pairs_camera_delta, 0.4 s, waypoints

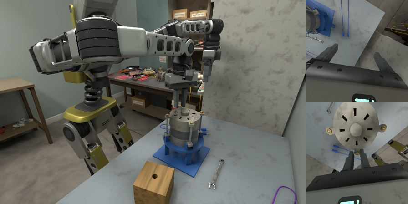R 106 8 588, 2 92 39, -95 14 -29, 19. L 255 -120 702, 2 92 39, 43 -36 83, 110. Base. Camera 426, -2 -92 -39

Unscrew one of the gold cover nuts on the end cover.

R: rotation rx=+0.3 ry=+15.7 rz=+6.6 grip=-19 | L: position x=+0 y=+0 z=+0 | base forward=+0 left=+0 turn_left=+0.0
